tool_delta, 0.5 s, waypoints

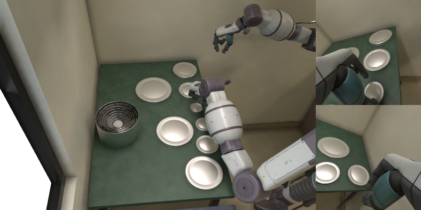R 349 927 1306, -1 100 0, -90 -1 43, 4, tips 21 41 153, 24 75 155, 8 54 93. L 217 1074 1052, 10 99 7, 57 0 -82, 38, tips 22 -17 153, 22 -98 154, 9 -54 93. Base. Camera 1141, 0 72 69, 100 0 0

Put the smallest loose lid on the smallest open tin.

R503503501501499500501t501499500i500500500m500500500 L496499501500501500501t500501500i500500500m500500501 B501501501
